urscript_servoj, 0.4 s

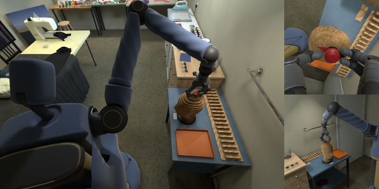R joints 127 20 83 120 66 25 -152, 239 -798 311, 0 0 -100, 6 -100 0, 46, tips 0 -35 158, 15 33 160, -15 34 160. Torso joints 617. Base. Camera -281 -339 1060, 63 -9 -77, -20 -98 -5
servoj([2.2120, 0.3407, 1.4446, 2.1015, 1.1479, 0.4412, -2.6448])
rq_move(178)
set_thumb([0.000, -0.035, 0.158])
set_index([0.015, 0.033, 0.160])
set_middle([-0.015, 0.034, 0.160])
set_torso([0.617])
set_base([0.000, 0.000, 0.0000])

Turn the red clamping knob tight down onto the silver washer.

servoj([2.2221, 0.3382, 1.4520, 2.1009, 1.1330, 0.4476, -2.4669])
rq_move(195)
set_thumb([0.000, -0.030, 0.158])
set_index([0.015, 0.028, 0.159])
set_middle([-0.015, 0.026, 0.159])
set_base([0.000, 0.000, -0.0003])
